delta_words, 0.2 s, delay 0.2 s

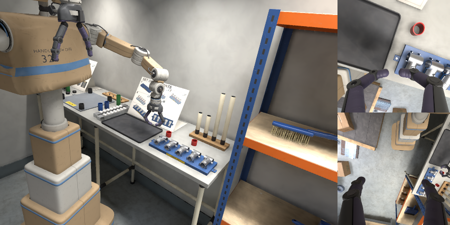R -296 129 711, 0 100 0, 38 0 92, 126, tips 0 -74 146, 0 74 147. L -30 570 1126, 0 100 0, 97 0 -26, 19, tips 0 18 130, 0 -18 131. Base. Camera 670, 4 39 92, 99 -10 0

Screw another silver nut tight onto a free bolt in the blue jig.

R right 1 down 1 away 1 L down 1 away 1 tipaway 0t500500500i500499500 B397528499
